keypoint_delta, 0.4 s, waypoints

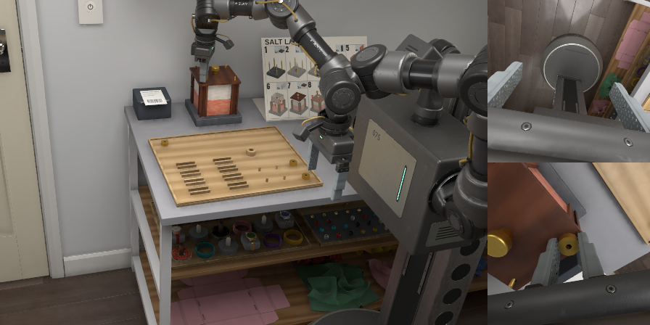R -73 803 1862, 0 100 0, -15 0 -99, 24. L 226 674 1061, 0 100 0, -33 0 94, 110. Base. Camera 982, 4 52 85, 100 -8 0

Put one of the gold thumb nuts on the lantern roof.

R501500499521501473477501529 L500500500 B500500500
